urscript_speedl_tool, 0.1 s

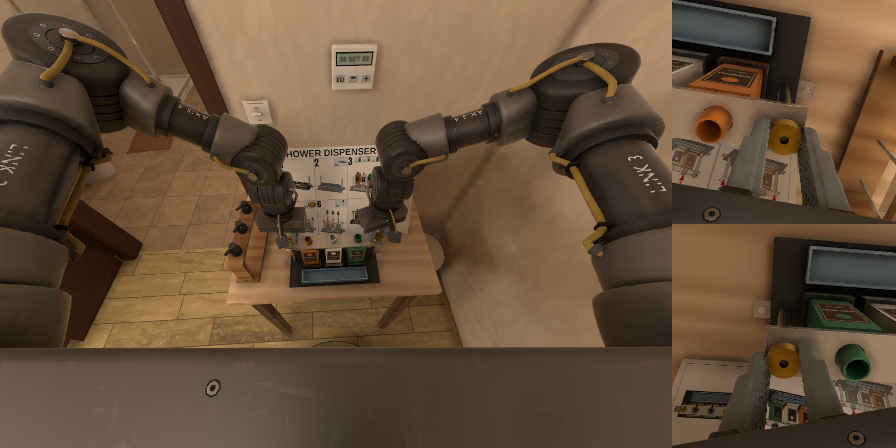R 114 554 333, 0 100 0, -94 0 -35, 24. L -130 555 320, 0 100 0, -100 0 2, 23. Base. Head 0 56. Camera 1497, 0 83 56, 100 0 0

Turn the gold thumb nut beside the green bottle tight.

speedl(in_tool([0.000, 0.000, 0.000, 0.00, 0.01, 2.14]), a=5) # right
rq_move(255) # right
speedl(in_tool([0.000, -0.001, 0.010, 0.00, 0.00, 2.03]), a=5) # left
rq_move(253) # left
set_base([0.000, 0.000, 0.00])
set_head([0.00, 0.00])
